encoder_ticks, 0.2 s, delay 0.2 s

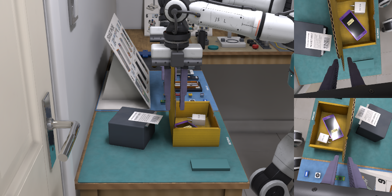R joints 99 36 -94 78 -72 76 -36, 567 -133 916, 8 34 -94, 97 -23 0, 26. L joints 97 4 -86 33 90 -99 -75, 627 119 929, 0 0 -100, -97 23 0, 26. Torso joints 279. Base. Camera 928 1028 1355, -22 -89 -39, -97 24 0
3173,2452,979,2932,1233,2914,1644,26,3153,2097,1071,2420,3072,926,1197,26,279,0,0,2048

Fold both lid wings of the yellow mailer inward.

3171,2448,979,2928,1232,2912,1644,0,3152,2095,1072,2422,3071,927,1205,0,279,0,0,2048
